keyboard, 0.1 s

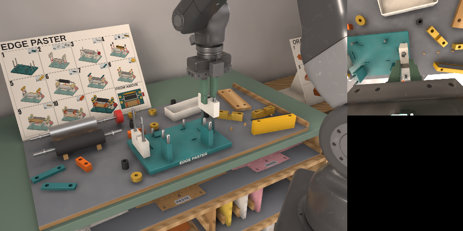R 83 373 782, 0 100 0, 89 0 46, 18. Base. Camera 1319, -2 48 88, 100 4 0

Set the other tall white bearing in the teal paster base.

> f15 x18
